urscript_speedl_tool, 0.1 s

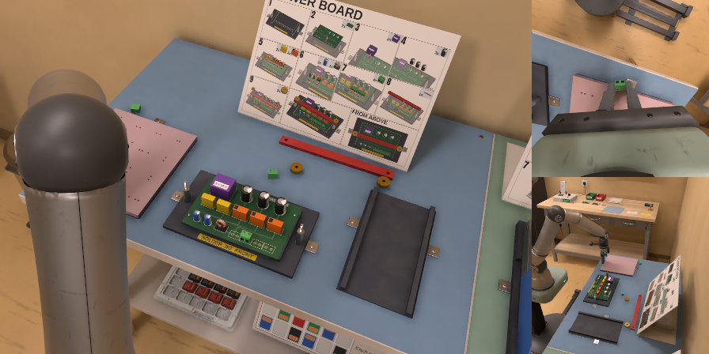R -291 741 566, 0 100 -5, -100 0 -1, 19. Base. Camera 760, 4 76 65, 100 -6 0

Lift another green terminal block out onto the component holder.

speedl(in_tool([-0.002, 0.000, -0.055, 0.00, 0.01, 0.05]), a=5)
rq_move(255)
set_base([0.000, 0.000, 0.00])
